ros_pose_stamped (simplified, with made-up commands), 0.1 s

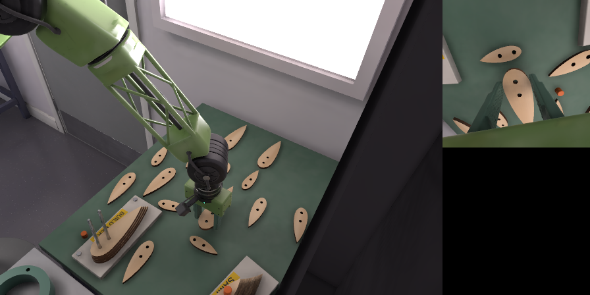R 869 -123 43, 1 0 -100, -79 62 -1, 50. Camera 816 -636 827, 11 71 -70, 99 -11 4
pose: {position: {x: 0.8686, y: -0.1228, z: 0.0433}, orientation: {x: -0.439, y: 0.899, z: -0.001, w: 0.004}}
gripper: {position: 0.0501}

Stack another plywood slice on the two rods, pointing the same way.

pose: {position: {x: 0.8304, y: -0.1309, z: 0.0783}, orientation: {x: -0.439, y: 0.899, z: 0.000, w: 0.003}}
gripper: {position: 0.0476}
